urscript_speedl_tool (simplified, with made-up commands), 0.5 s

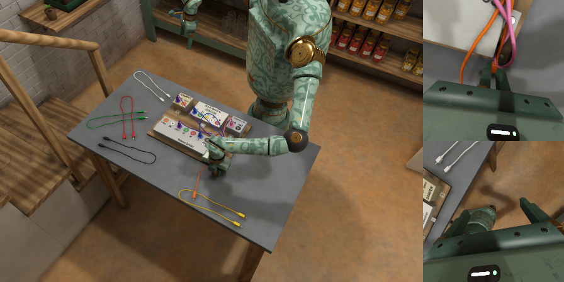R -130 997 1348, -20 98 -6, -32 -1 95, 110. L 23 1183 675, 0 100 -1, 89 0 -46, 11. Base. Camera 1195, 0 81 58, 100 0 0

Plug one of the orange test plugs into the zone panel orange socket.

right: speedl(in_tool([0.000, 0.000, 0.000, 0.00, 0.00, 0.00]), a=5)
right: rq_move(0)
left: speedl(in_tool([-0.009, -0.003, -0.021, -0.01, -0.04, 0.06]), a=5)
left: rq_move(255)
set_base([0.000, 0.000, 0.000])
